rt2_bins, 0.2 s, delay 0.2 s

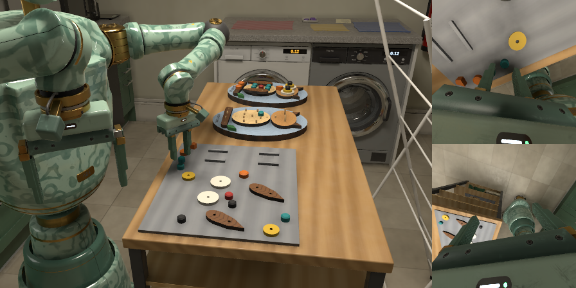R 481 -284 267, 0 0 -100, -65 -76 0, 110. L 328 190 59, 1 -1 -100, -34 -94 1, 36. Base. Camera 912 -630 594, -44 77 -45, 87 49 -2

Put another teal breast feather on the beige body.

0 128 128 128 128 128 128 0 128 127 116 128 128 128 172 128 128 128
